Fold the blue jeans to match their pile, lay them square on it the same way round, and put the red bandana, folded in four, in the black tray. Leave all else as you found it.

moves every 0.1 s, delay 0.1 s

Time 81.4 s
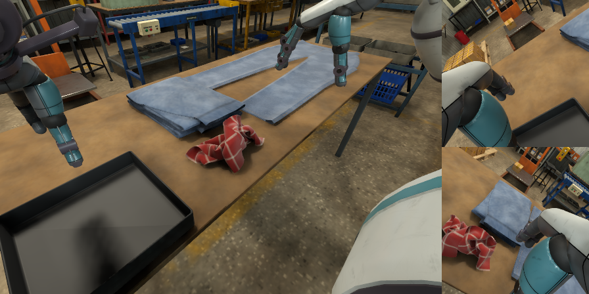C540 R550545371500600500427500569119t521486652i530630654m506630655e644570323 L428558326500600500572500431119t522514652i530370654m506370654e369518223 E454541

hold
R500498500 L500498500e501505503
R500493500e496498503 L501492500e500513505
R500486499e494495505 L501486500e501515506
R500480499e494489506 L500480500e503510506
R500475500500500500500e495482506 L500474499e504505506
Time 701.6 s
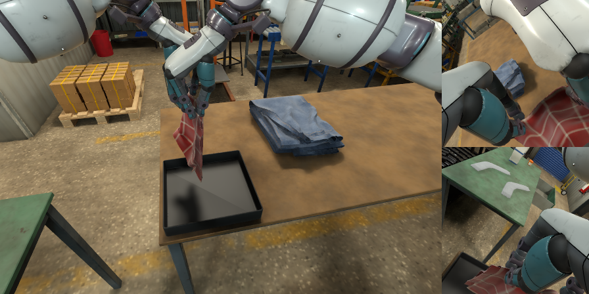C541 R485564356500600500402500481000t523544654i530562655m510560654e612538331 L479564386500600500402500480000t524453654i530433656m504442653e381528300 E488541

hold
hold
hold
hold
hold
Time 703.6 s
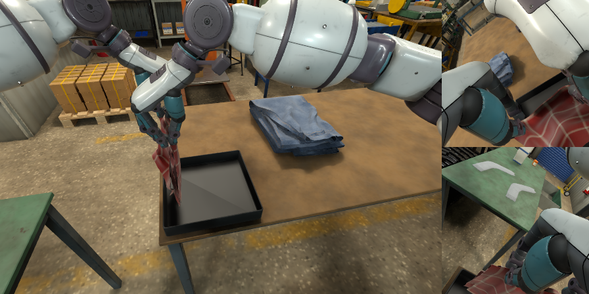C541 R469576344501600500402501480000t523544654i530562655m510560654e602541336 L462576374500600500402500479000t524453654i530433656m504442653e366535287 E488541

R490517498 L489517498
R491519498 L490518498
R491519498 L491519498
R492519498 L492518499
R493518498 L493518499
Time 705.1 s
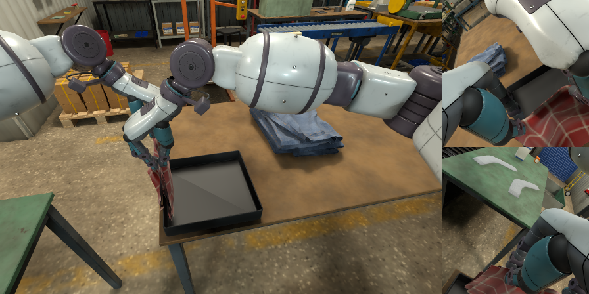C541 R461592342500600500402500480000t523544654i530562655m510560654e597550337 L455591373500600500402500479000t524453654i530433656m504442653e361543282 E488541

L500498499
hold
hold
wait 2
R500500499
hold
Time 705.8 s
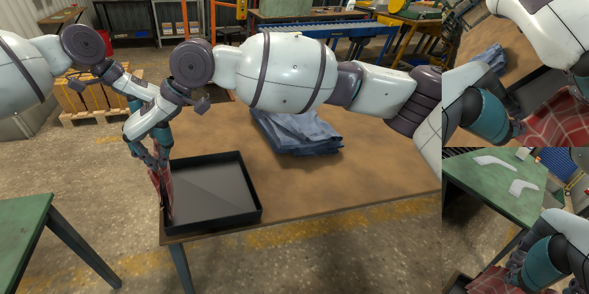C541 R461591342500600500402500480000t523544654i530562655m510560654e597550337 L455591373500600500402500479000t524453654i530433656m504442653e361543282 E488541

hold
hold
L500500500
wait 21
L500501500
R502503501 L501504501
R503507501e504501499 L503507501500500501500
R505511502499500501500e507504497 L505511502500501502500e503499504
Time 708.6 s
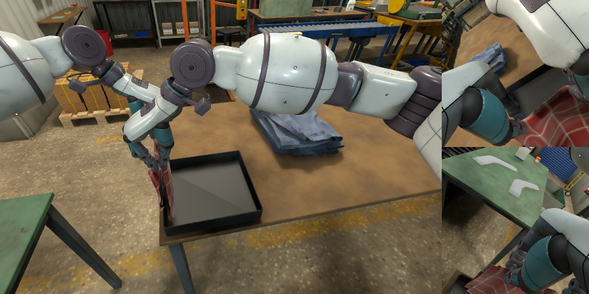C541 R461592342500600500402500480000t523544654i530562655m510560654e597550337 L455592373500600500402500479000t524453654i530433656m504442653e361543282 E488541

R507513502499499502500 L508514502500501502500
R511514503 L510515503500500502500
R514515503500500502500 L513516502500500503500
R515515503500500503500 L514514503500500503500
R516515503499500503500 L516513503500500503500
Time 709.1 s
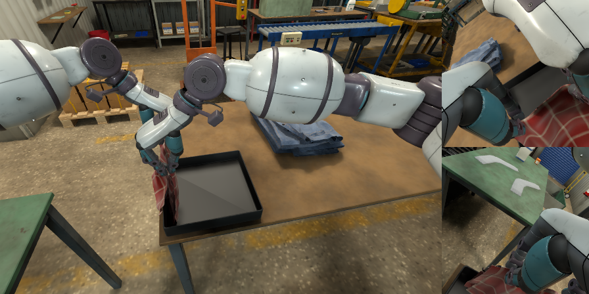C541 R466599343497600499402497479000t523544654i530562655m510560654e602554335 L460599374496600500402496480000t524453654i530433656m504442653e364544285 E488541

R516514503499500502500 L516514503
R516513504499500502500 L516513504500500502500e511500511
R516514503500500502500 L515513504500500502500e512499512
R516513504500500502500 L516512504500500503500
R516513503499500503500e517506489 L516514502
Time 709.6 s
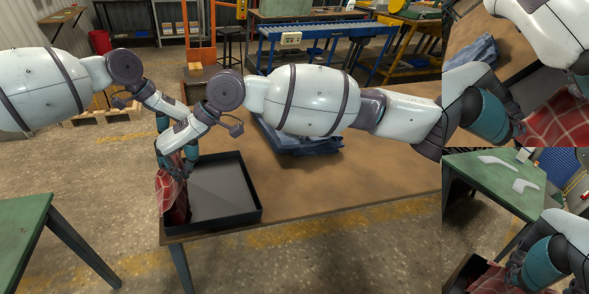C541 R474605345493600499402493479000t523544654i530562655m510560654e611559330 L467605375492600499402492480000t524453654i530433656m504442653e370544291 E488541

R516514503499501503500 L516514503500500502500
R516514503 L515514503500500502500
R515515503499500502500 L515514503499500503500
R515514503499500503500 L515514503
R515514503 L515514503500500502500
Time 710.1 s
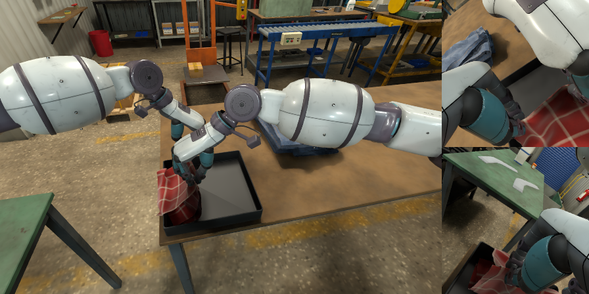C541 R481613346488599497403488480000t523543654i530562655m510560654e619563325 L475613377488599498403487480000t524453654i530433656m504442653e376546297 E488541

R516515503500500502500 L515514503500500502500
R515514503500500502500 L515514503500500503500e515500511
R516515503499500503500 L515515503500500503500e516500512
R515514503499500503500 L516514503500500503500
R516515503499500503500 L515514503500500503500
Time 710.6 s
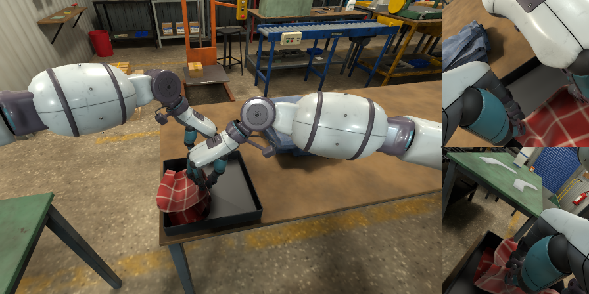C541 R489620348484599496404483480000t523544654i530562655m510560654e626567319 L483620379483599497403483480000t524453654i530433656m504442653e384547302 E488541

R515514503500500503500e512504489 L515513503500500503500
R515515503500500503500 L515514503499500503500
R515515503499500503500 L515515503499500503500
R515515503499500503500 L515515504500500503500
R515515503499500503500 L515514504500500503500
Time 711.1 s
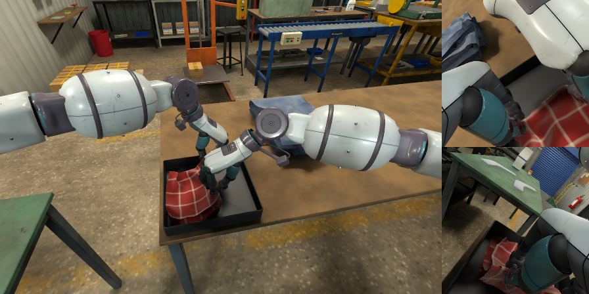C541 R496627349479598495405478480000t523544654i530562655m510560654e632571313 L490627380478597496405478480000t524453654i530433656m504442653e392550307 E488541

R515514503499500503500 L515514503500500503500e518501509
R515514502 L515514503500500503500e518501509
R515515502500500502500 L515514503500500502500e517503508
R515515503500500502500 L514515503500500502500
R514514503499500502500 L513513503500500502500
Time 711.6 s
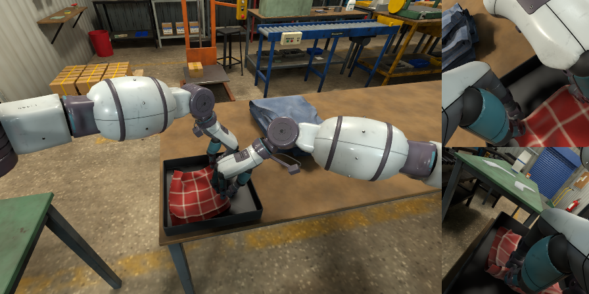C541 R504634351474596495406474480000t523544654i530562655m510560654e637574307 L497634382474596495406473480000t524453654i530433656m504442653e401551312 E488541

R513513502499500502500 L513512502500500502500
R510511501 L511510502
R508508502500500501500 L507508502500500501500
L504504501
hold
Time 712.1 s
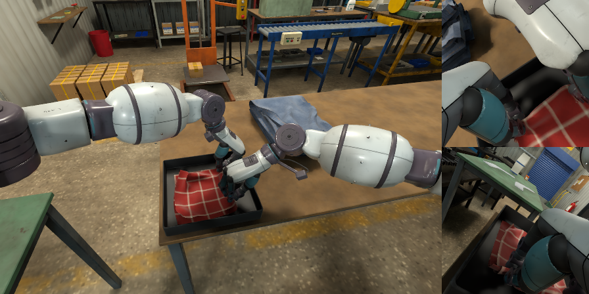C541 R509640352472596494406471480000t524544654i530562655m510560654e639577303 L503640383471596494406470481000t524453654i530433656m504442653e408554315 E488541

hold
hold
R501502500 L500502501500500499500
R501504500500501499500 L500503501
R502505500501501498500 L500504501500500498500
R501504500 L501503501
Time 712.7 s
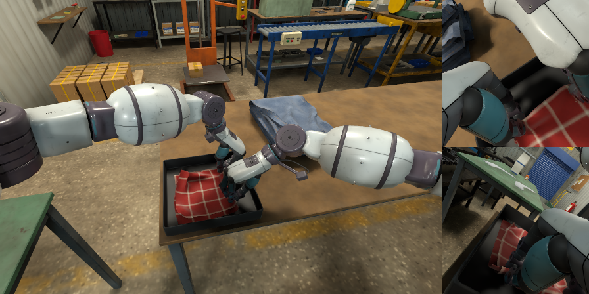C541 R509640352472596494406471480000t524544654i530562655m510560654e639577303 L503640383472596494406471480000t524453654i530433656m504442653e409555315 E488541

L500503500500500498500
R501502500500500499500
hold
hold
R500501500
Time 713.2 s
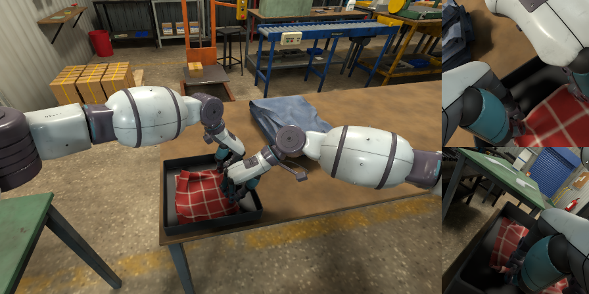C541 R510641352474596495406473480000t524543654i530562655m510560654e639577303 L503641383474596494406474480000t524453654i530433656m504442653e408557314 E488541

hold
Rm497490494 Li498530486
Rt501531487i499483492m497495496 Lt501472488i499521491m502504497
Rt499512495i500503499m497508499 Lt499491496i500502498m502492500
Rt499497499i500508499m500515501 Lt497506499i499489500m501485501
Rt499494499i499514499m500516501 Lt497509500i500487500m501483502
Rt499492500i499512499m500513501 Lt497511501i500491498m501486502
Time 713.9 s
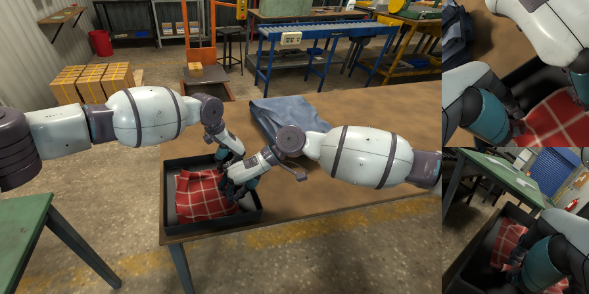C541 R510641352474596495406474481000t522546653i530568655m506567653e639577303 L503641383474596494406474480000t524452652i530430656m505434653e408557314 E488541

Ri500508501m500505501 Lt499505501i500498499m501494501
Rt500497501i500501501 Lt500501500m500499500
Rm500498500 Li500502500m500502500
hold
Rm500499500
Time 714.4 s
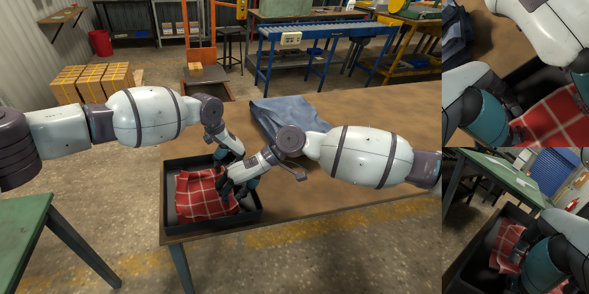C541 R510641352474596495406473481017t521540653i530577655m506577655e639577303 L503641383474596494406474480017t521461653i530423655m506423655e408557314 E488541

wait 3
R500495500e501494502 L500494500t500504500i500497500m500496499
R500488500500500499500 L499487500501500498500t500507500i500493500m500493499
R500480501500500498500 L498479500501500497500t500509500i500491500m500491500e490490497
R499476501500500497500t500501500 L496476499501500496500e487489495
R499477502501500497500 L494476499501500495500e485491494
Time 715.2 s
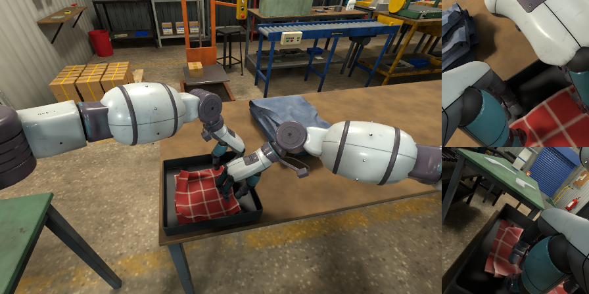C541 R510637352475597495405475481017t521539653i530577655m506576655e640573304 L503637383476597495405476480028t521466653i530418655m506418654e406555313 E488541

R499481502501500497500 L492480499501500495500
R500486503 L489484499501500495500
R500486504500500498500 L486484499501500495500
R500488504 L481486498500500495500
R499488503500500498500 L478486497500500495500
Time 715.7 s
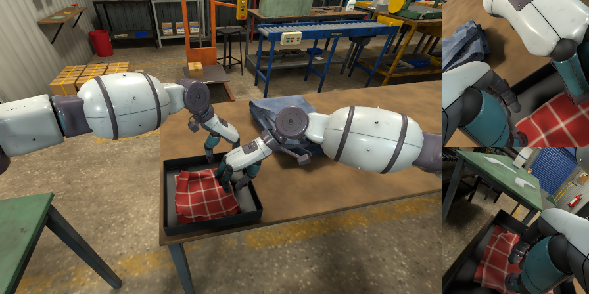C541 R510628353480598496404479480016t521540653i530577655m506576655e640569306 L499627382484599498403484480035t521470653i530414655m506414655e397552310 E488541

R499490504500500498500 L473488497501500495500e474499485
R499491505 L471489497501500495500e472498483
R500493505500500498500 L467491497501500495500
R500494505 L465492496500500495500
R500495506501500498500 L463493496500500496500
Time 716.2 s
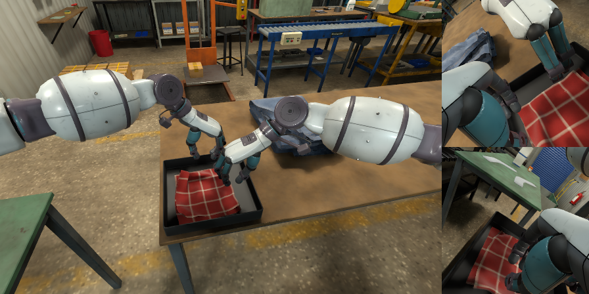C541 R510623355482598496404482480016t521540653i530577655m506576655e638567308 L486621381493600499402493480035t521470653i530414655m506414655e383552302 E488541

R500498505 L464496496500500496500e475503479
R500499504 L470499496500500497500
R500499503500500499500 L477500497500500498500
L488501498
hold
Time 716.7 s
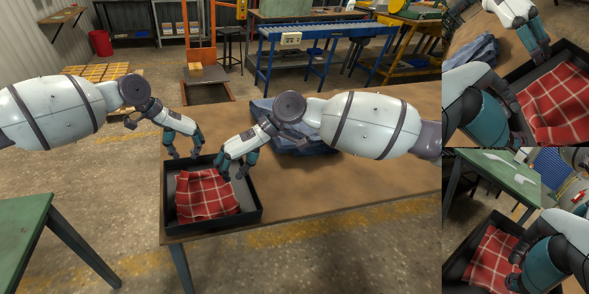C541 R510621358485599497403484480016t521540653i530577655m506576655e637566309 L470619379499600500402499480035t521470653i530414655m506414655e372555292 E488541

L500499501
hold
hold
R502496499 L505503500
R506492498500501500500 L511506500
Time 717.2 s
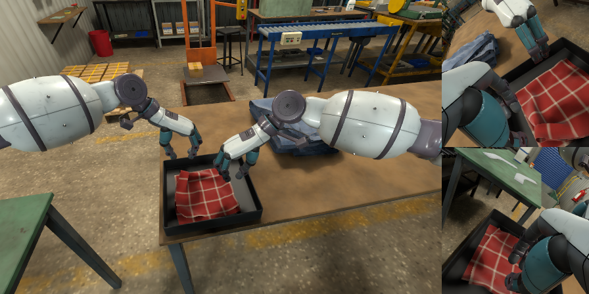C541 R510621358485599497403485480016t521540653i530577655m506576655e637566309 L468619379499600500402499480035t521470653i530414655m506414655e371555291 E488541

R511488497 L518510500
R514485496500502500500 L522511501e512502510
R516483495500503500500 L524513500500500501500
R517482494500503500500 L522513500
R518482494500503500500 L518515499
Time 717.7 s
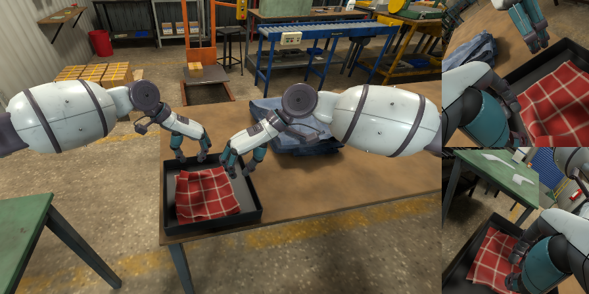C541 R515615356485599498403485483016t521540653i530577655m506576655e642563305 L477623379499600500402499480035t521470653i530414655m506414655e376556295 E488541

R519482495500503500500e515486486 L512514500
R519483495499503500500 L507514500
R520484495499503500500 L503514500
R521484495500503500500 L501514499
R521485496500503500500 L501514499
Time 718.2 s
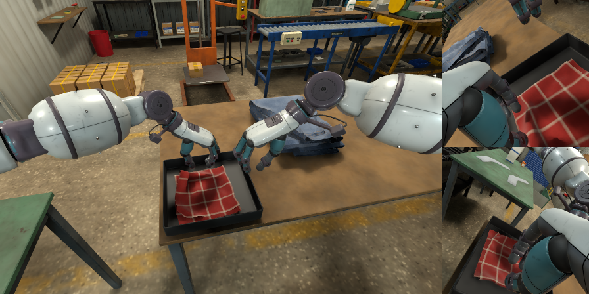C541 R525606353485599498402485488016t521540653i530577655m506576655e650557297 L483630379498600500402498480035t521470653i530414655m506414655e380560298 E488541

R521485496500503500500 L501513499e502503501
R521486496499503500500 L501513500
R521487496500503500500 L501512500
R520489496500503500500 L501512500
R516491497 L500508500
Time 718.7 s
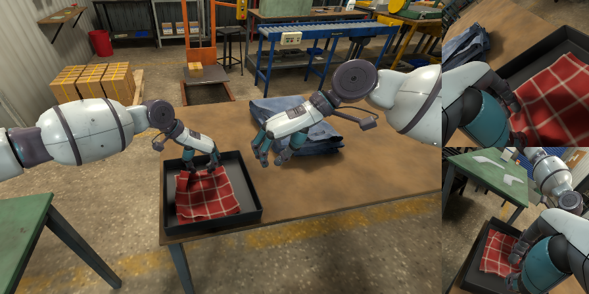C541 R535599351485599499401485494016t521540653i530577655m506576655e657552288 L483637379499600500402499480035t521470653i530414655m506414655e381563298 E488541

R512493498499501500500 L500506500
R507497500499501499500
hold
R500500500500500500500
hold
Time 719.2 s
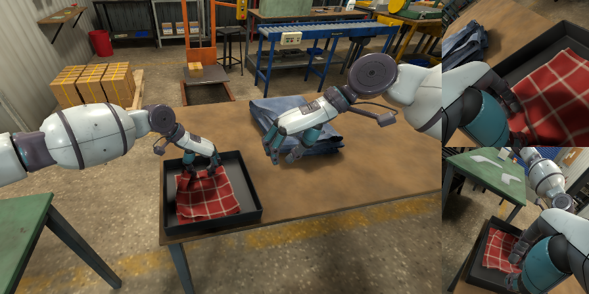C541 R541596350485599499401485496016t521540653i530577655m506576655e660550284 L483640379499600500402499480035t521470653i530414655m506414655e381565298 E488541

hold
hold
L500501500
L500502500
hold
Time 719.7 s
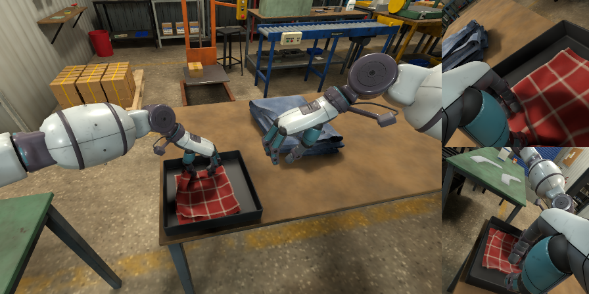C541 R541596350485599499401485496016t521540653i530577655m506576655e660550284 L483640379499600500402499480035t521470653i530414655m506414655e381565298 E488541

L500502500
L500502500
L500502500
L500502500
hold
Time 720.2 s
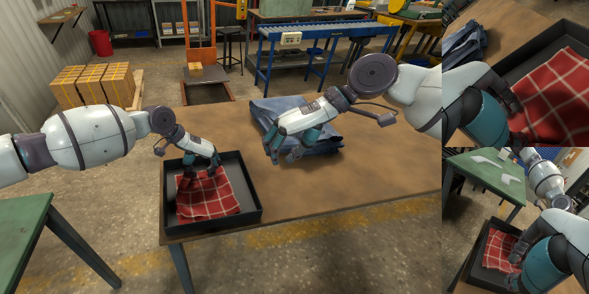C541 R541596350485599499401485496016t521540653i530577655m506576655e660550284 L483641379499600500402499480035t521470653i530414655m506414655e382565298 E488541

hold
L500500500
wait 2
L500501500
hold
L500502500
L500502500
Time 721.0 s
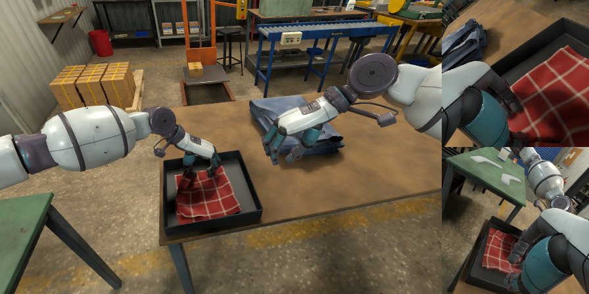C541 R541596350485599499401485496016t521540653i530577655m506576655e660550284 L483642379499600500402499480035t521470653i530414655m506414655e382566298 E488541

L500502500
L500502500
hold
L500502500
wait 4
L499502500t500504500i500496500m500496499
L498502500t500508500i499492500m500491499
L497501500t500513500i499487500m500487500
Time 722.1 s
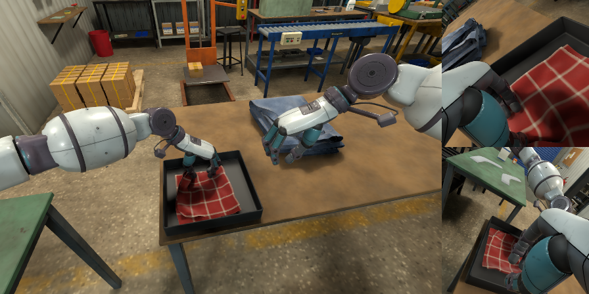C541 R541596350485599499401485496016t521540653i530577655m506576655e660550284 L483642379499600500402499480037t521471653i530413654m506413654e382566298 E488541

L496501499t500517500i499483500m500488501
L496501499t501519500i500480500m500490501
L496502499t501521499i500480499m500490500
L496502500t500522498i501480498m500486500
L496501500t500521498i501482498m500482500
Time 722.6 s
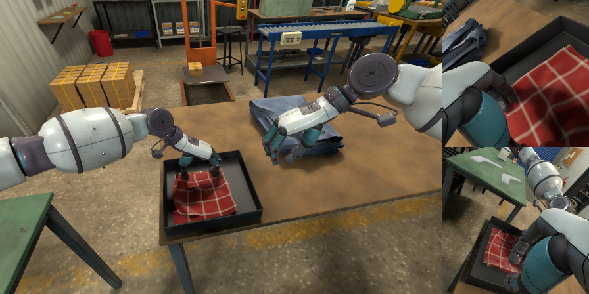C541 R541596350485599499401485496016t521540653i530577655m506576655e660550284 L482642378499600500402499480081t522494653i529388654m506397654e380567297 E488541

L496501499t499512499i501491499m500480499
L497502499t500502500i500502501m500484499
L497502499t500494501i500507502m500489499
L497501499t500493502i500507502m500497501
L496501499t500490502i500507501m500506501
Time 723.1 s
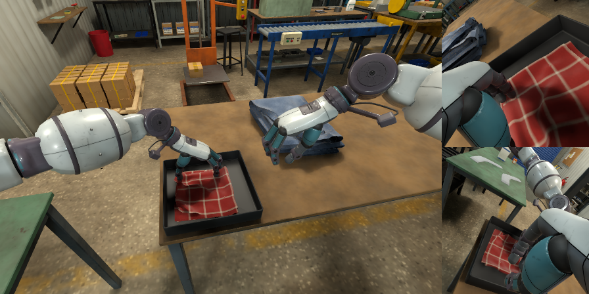C541 R541596350485599499401485496016t521540653i530577655m506576655e660550284 L480643378499600500402499480106t522505652i530381654m506375653e379567296 E488541

L496502499t500487502i500509501m500511501
L496502499t500483501i500511501m500512501
L497502499t500486501i500509501m500509501
L497502499t500493500i500505500m500506500
L496503500t500499499m500505500
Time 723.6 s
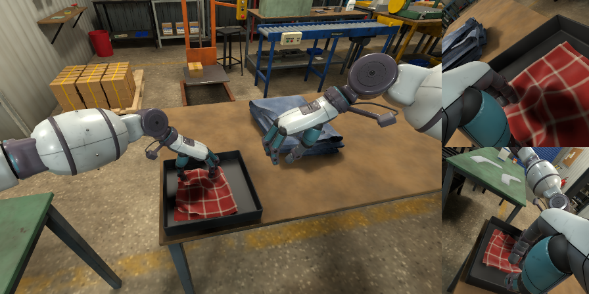C541 R541596350485599499401485496016t521540653i530577655m506576655e660550284 L478642378499600500402499480077t521487654i530393656m506386654e378567295 E488541

L496503500t500502499
L496502499i500502499m500503500
L496502499m500504500
L495502499i500502500
Lm500503500
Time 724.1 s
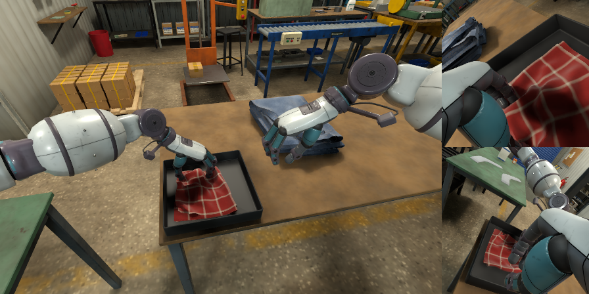C541 R541596350485599499401485496016t521540653i530577655m506576655e660550284 L477642377499600500402499480075t521488654i530395654m506391654e377567294 E488541

Li500501500
hold
L499502500t500501500
hold
L499501500499499502500
L500501500499500504500m500501500
L501500500498500507500i500499500
L502500501498500509500
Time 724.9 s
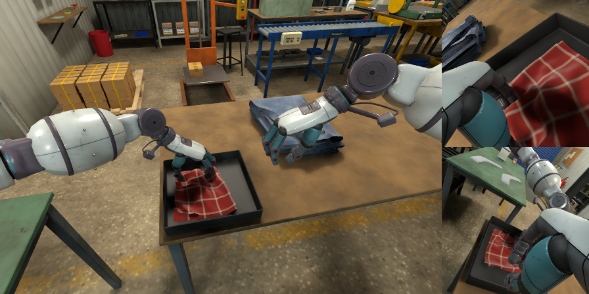C541 R541596350485599499401485496016t521540653i530577655m506576655e660550284 L476642377497600500402497479074t521489654i530396654m506393654e377566294 E488541

L502500501498500510500t500501500m500501501
L504501501498500510500m500502501
L504501501498500510500i500498501
R499501501 L505503501498500507500
L504504501
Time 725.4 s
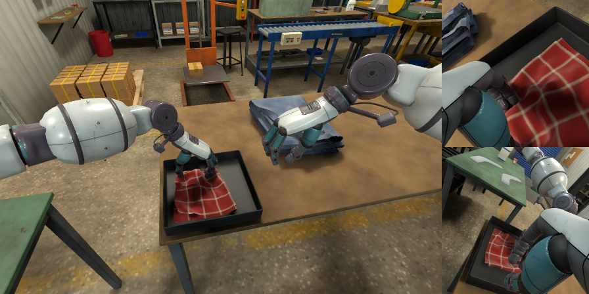C541 R541596350485599499401485496016t521540653i530577655m506576655e660550284 L477641378483599497404483480073t521489654i530396654m506395654e383560300 E488541

L504504501
L504504501i500494500
L505503501i500493500m500498501
L505503501
L505503501i500493499m500498500
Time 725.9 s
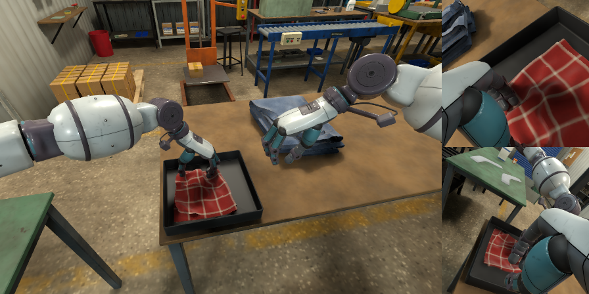C541 R541596350485599499401485496016t521540653i530577655m506576655e660550284 L479640378481598496404481480073t521490654i530397655m506396655e385560302 E488541

L505503502m500498500
L505503502i500495499
L504503501m500498500
L504503501
L505503501i501497500m500498500
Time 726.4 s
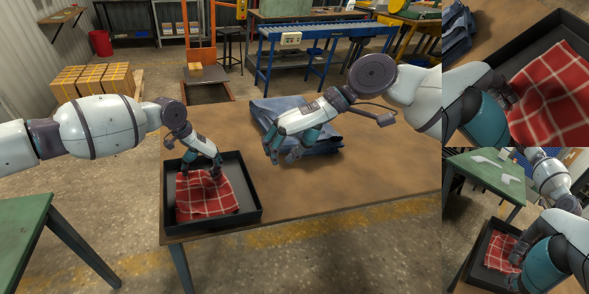C541 R541596350485599499401485496016t521540653i530577655m506576655e660550284 L481640378481598496404480480075t521490654i529393654m506395654e387560303 E488541

L505503501i501498500
L505503501
L505503501i500498501
L504502501i500498501
L503502501i500498501
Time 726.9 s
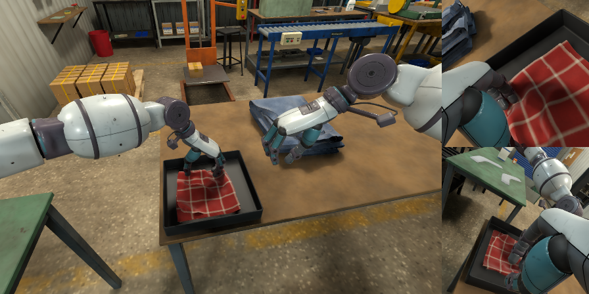C541 R541596350485599499401485496016t521540653i530577655m506576655e660550284 L484640379481598496404480480075t521490654i530393654m506394654e389560304 E488541

Li500498500
Lt500498500i500500499m500501500
Lt500494500i500503500m500502500
Lt500489500i500506500m500504500
L499499500t500492499
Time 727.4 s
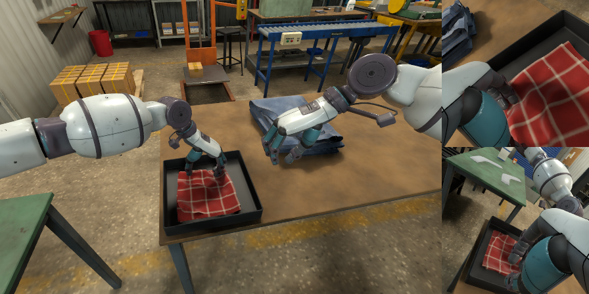C541 R541596350485599499401485496016t521540653i530577655m506576655e660550284 L485640379481598496404480480073t521488654i530395654m506394654e389560304 E488541

L499493500t500496500m500504500
R500500500 L498485499500500500500i500503500m500504500
L498477498501500499500m500504500
L497475497501500498500t500507500i500497500m500498500e490488495
L496475497501500497500t500509500i500493500m500494500e490489495
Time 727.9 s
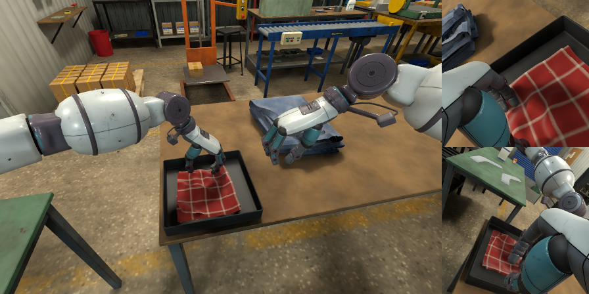C541 R541596350485599499401485496016t521540653i530577655m506576655e660550284 L484635378481598496404480480060t522481654i530401655m506400654e387558303 E488541

L497484498e493493496
hold
Li500499500
L500500500
R501500499t500496500i500503500m500504500 L498496498t500504500i500497500m500497500
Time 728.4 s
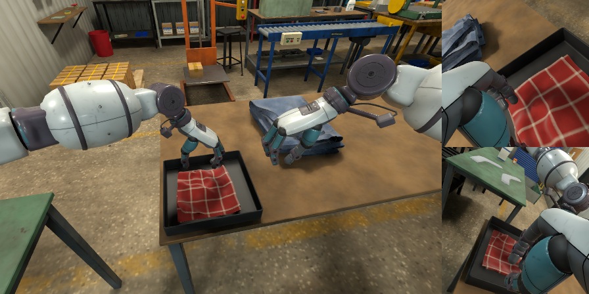C541 R541596350485599499401485496016t521540653i530577655m506576655e660550284 L483629378483599497404483480074t521489654i530394655m506394654e385555302 E488541

R501499498t500493500i500507500m500507500 L495492495500499499500t500507500i500493500m500493500
R502499497t500490500i500510500m500510500 L491487491501499498500t500507500i500493500m500493500
R503499496500501500500t500489500i500511500m500511500 L487483488501498497500
R504500495t500488500i500511500m500511500 L485479486501498497500
R504499494t500488500i500511500m500512500 L484478484500498496500
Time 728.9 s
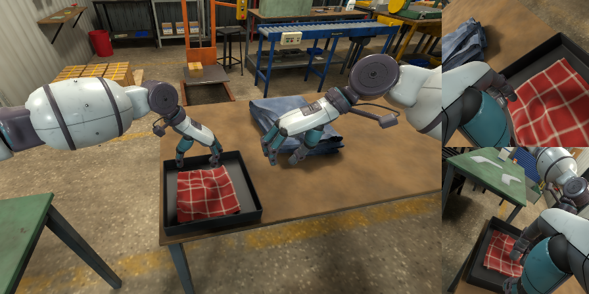C541 R541596349485599499401485497035t521530653i530586655m506586655e661550282 L480624375486599498403486478088t521496654i530387655m506387654e379554298 E488541

R504499494500501500500t500488500i500511500m500511500 L483478482500498496500e476492480
R504499494t500488500i500511500m500511500 L482479482500498496500e476490479
R504500494t500488500i500512500m500511500 L482480482500498497500
R504500494t500488500i500512500m500511500 L482483481499498497500
R504500494500501500500t500490500i500510500m500510500 L482485480500498497500
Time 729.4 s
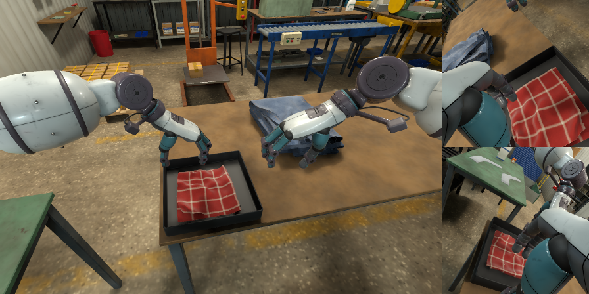C541 R544596347485599500401485498071t521512654i530604655m506603655e663549279 L472613366492600499404492475090t521497654i530387655m506387654e367550288 E488541

R504500494 L482486480500498497500
R504499494 L482487479500497497500
R505499494 L482487479500497497500
R505499494 L482488478500497497500e479494472
R504500494500501500500 L481488478500498497500
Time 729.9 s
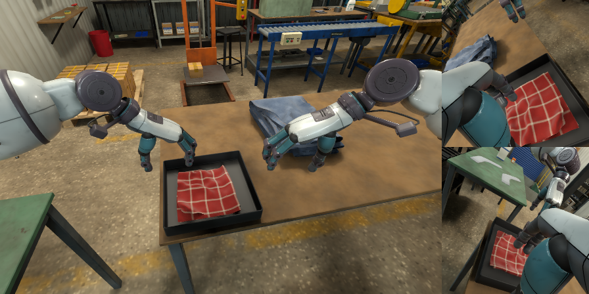C541 R546596344485599500401485499090t521502653i530613655m506613655e665548275 L463606356497600500405497470090t521497654i530387655m506387654e356549275 E488541

R504500494 L481488477500498498500
R504500494 L481489477500498498500
R504499494 L482489476501497497500
R504499494 L481490476501497497500
R505500494499501499500 L481491475500497497500
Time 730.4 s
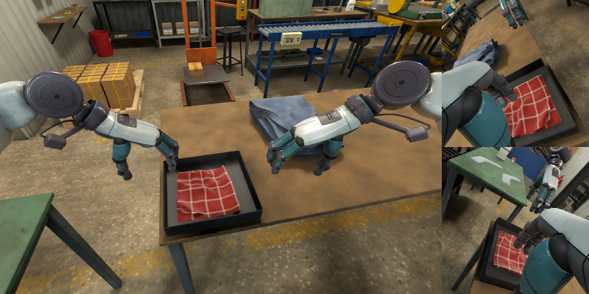C541 R548596341484599500401485500091t521502653i530613655m506613655e666546271 L453600344502600501406502466090t521497654i530387655m506387654e346547259 E488541

R505500494 L481491475500498498500e484496465
R505500494500501500500 L480493474500498498500e484494462
R504500493 L480493474500497498500
R504500493 L481494474500497497500
R504500494 L482495475500498497500
